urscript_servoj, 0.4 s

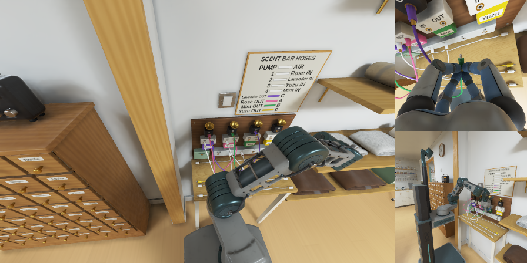R joints -14 99 36 85 -63 55 119, 450 -308 222, 50 22 -84, -72 -43 -54, 6, tips 0 -13 156, 16 0 157, 0 12 158, -9 0 158. Torso joints 550. Base. Camera 24 154 810, 75 -8 -66, -11 -99 0
servoj([-0.2434, 1.7361, 0.6199, 1.4804, -1.0946, 0.9515, 2.0757])
rq_move(246)
set_thumb([0.000, -0.013, 0.156])
set_index([0.016, 0.000, 0.157])
set_middle([0.000, 0.012, 0.158])
set_ring([-0.009, 0.000, 0.158])
set_torso([0.550])
set_base([0.000, 0.000, 0.0000])

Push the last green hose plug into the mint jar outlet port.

servoj([0.0511, 1.3235, 0.7124, 1.4113, -1.3227, 1.0371, 2.2429])
rq_move(255)
set_thumb([0.000, 0.015, 0.136])
set_index([-0.025, 0.000, 0.123])
set_middle([0.000, -0.033, 0.118])
set_ring([0.034, 0.000, 0.117])
